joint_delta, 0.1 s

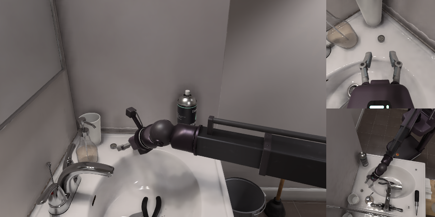R joints -26 147 142 -25 -39 -148, 898 361 903, 81 10 -57, 12 -99 -1, 40. Torso joints 515. Camera 272 774 1423, 65 -60 -46, -68 -73 0

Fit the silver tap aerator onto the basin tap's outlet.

R509515515519491479500 T499
